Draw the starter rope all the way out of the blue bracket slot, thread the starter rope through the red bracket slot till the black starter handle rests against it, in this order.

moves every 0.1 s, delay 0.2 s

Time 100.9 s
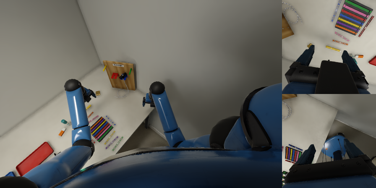C559 R518684339495600506599506490094e548652264 L410684344497599510450507414094e435645264

hold
L503498503501498499500
L508496507503494498491
L516492514505488495500
L524487521507481491492
L530482526509476488500
L532480528509474485493
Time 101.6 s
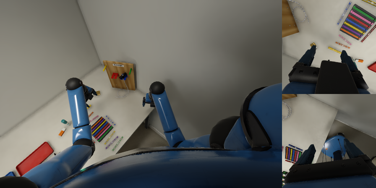C559 R518684339495600506599506490094e548652264 L417681350503598517467517407078e436645266

L533479529507473483500
L532479529506473482493
L532480528505475481500
L532481528503475480493
L534483529502476478500
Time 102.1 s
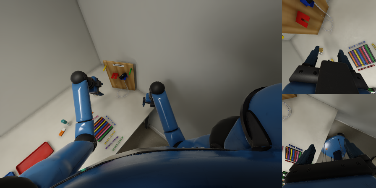C559 R518685339495600506599506490094e548652264 L435670366520591536524531408064e438643271

L534485530501477477495
L533488529499478478500
L532490529498480478500
L527493524498484482500
L517496515498490488500
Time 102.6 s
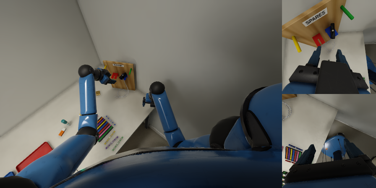C559 R518684339495600506599506490094e548652264 L454662383538579548570510429052e440639279

L509498508499495494500
L503499502500498498497
hold
hold
hold
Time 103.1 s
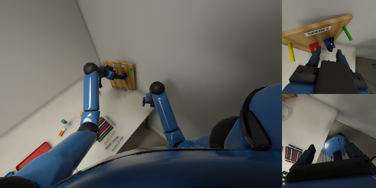C559 R518684339495600506599506490094e548652264 L459661387541576550577500436049e441637281

hold
L504503502500500500497
L508506504500500500492
L511509507
L513511508500500500495
L512512508
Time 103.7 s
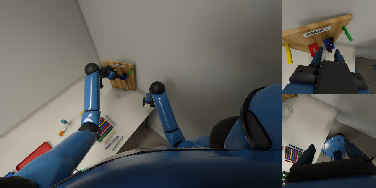C559 R518684339495600506599506490094e548652264 L461663389542576550577500436041e442637282

L509512508
L507510507
L505508505
hold
L500500500500500500497
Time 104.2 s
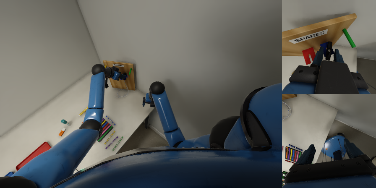C559 R518685339495600506599506490094e548652264 L467670393542576550577500436036e444635285

hold
L500500500500500500464
hold
hold
hold
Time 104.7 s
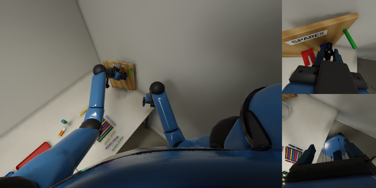C559 R518685339495600506599506490094e548652264 L467670394542576550577500436016e444635285

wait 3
L499497498
L499494495500499500500
L498495489500497500500
L497497484500496500500
L496497483501496500500
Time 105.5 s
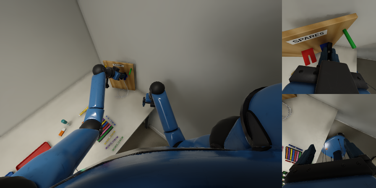C559 R518685339495600506599506490094e548652264 L466669392541576551578500437015e444637282

L493498484500495500500
L487499490500490500500
L483499497500485500500
L479498502500483500500
L477498504500482500500
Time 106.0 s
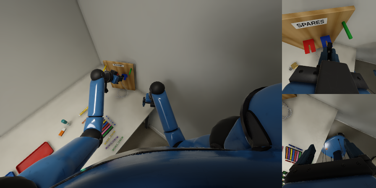C559 R518684339495600506599506490094e548652264 L462668385533576557586500449015e444642273

L477499505500483500500
L479499506500484500500
L484499507500487500500
L489499506500492500500
hold
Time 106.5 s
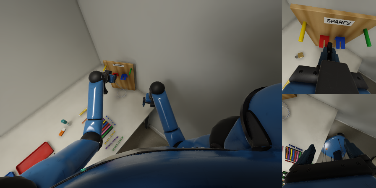C559 R518684339495600506599506490094e548652264 L449667388513576564598500481015e444642273

L498500501
hold
hold
hold
L501499499500499500500
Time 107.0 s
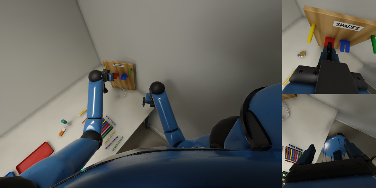C559 R518685339495600506599506490094e548652264 L447667389511576564599500484015e444642273

L501500500
L501502503
L501502506
L501502508
L502503509500500501500
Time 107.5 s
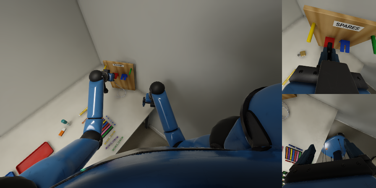C559 R518684339495600506599506490094e548652264 L448668390510576564599500485015e444641274

L502501509
L502500509
L501501508
L501502507
L501503504
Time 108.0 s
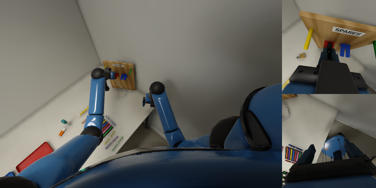C559 R518685339495600506599506490094e548652264 L449669395510576564599500484015e444639279

L501504502
hold
hold
hold
L499500499500500500519
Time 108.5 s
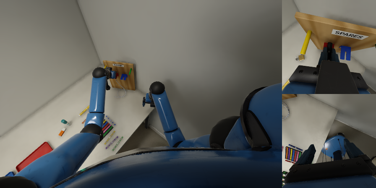C559 R518685339495600506599506490094e548652264 L449670397510576565599501485015e444638280

hold
L500500500
hold
hold
hold
hold
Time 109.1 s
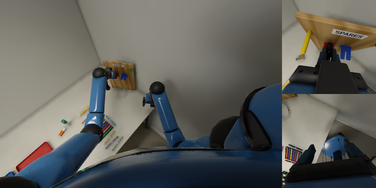C559 R518685339495600506599506490094e548652264 L449670396510576565599501485034e444638280

hold
L500497497
L499492493
L498487487500500500508
L496483479
L495482469500500500521
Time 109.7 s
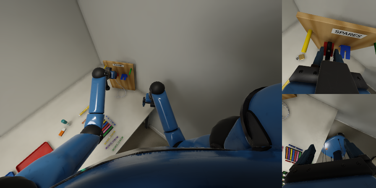C559 R518685339495600506599506490094e548652264 L449667393510576565599501484034e444640277

L493484458
L493486453500500500527
L493488454
L495490463499500499504
L497494476
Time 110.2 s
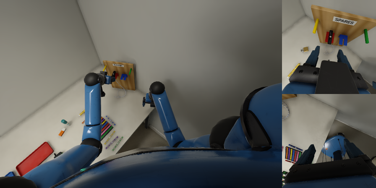C559 R518684339495600506599506490094e548652264 L445659371510575565599501485066e444647260

L498497487500500500500
hold
hold
hold
hold
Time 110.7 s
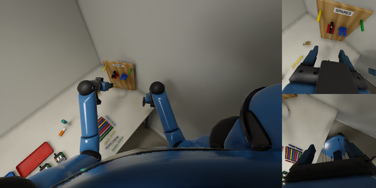C559 R518685339495600506599506490094e548652264 L444657364510576565599500485070e443649255

hold
hold
hold
hold
hold
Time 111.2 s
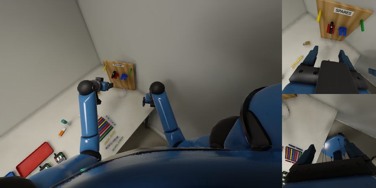C559 R518684339495600506599506490094e548652264 L444657364510576565599500485070e443649255

hold
hold
hold
hold
hold
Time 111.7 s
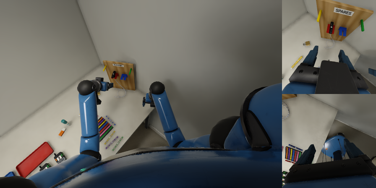C559 R518685339495600506599506490094e548652264 L444657364510576565599500485070e443649255

done
